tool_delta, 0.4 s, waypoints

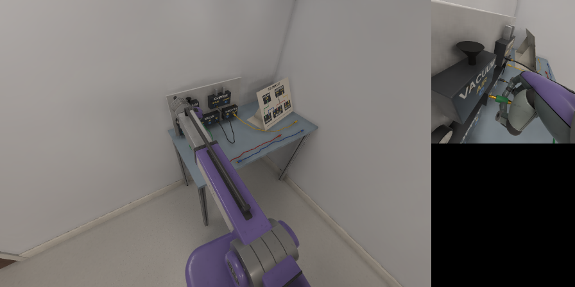R -136 592 808, -20 91 35, 87 0 50, 0, tips 16 36 104, 20 59 104, 7 32 69, -8 28 64, -17 30 56. Base. Camera 775, 0 72 70, 100 0 0

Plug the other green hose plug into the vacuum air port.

R507502503497494506500t501504496i500493496m500500500r500501499l501500502 B500500500
